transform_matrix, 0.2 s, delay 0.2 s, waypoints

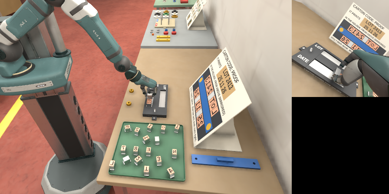R 132 589 61, -14 4 -99, 34 94 -1, 11, tips 15 28 124, 15 63 126, 7 44 71. Base. Camera 884 462 671, -77 11 -63, 18 98 -5
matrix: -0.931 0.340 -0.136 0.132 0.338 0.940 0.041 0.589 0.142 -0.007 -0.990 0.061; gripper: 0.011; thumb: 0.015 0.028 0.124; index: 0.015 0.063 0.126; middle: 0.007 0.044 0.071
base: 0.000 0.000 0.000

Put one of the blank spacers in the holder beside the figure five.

matrix: -0.930 0.339 -0.140 0.132 0.336 0.941 0.047 0.590 0.148 -0.004 -0.989 0.051; gripper: 0.000; thumb: 0.016 0.031 0.124; index: 0.015 0.062 0.126
base: -0.001 0.000 0.000
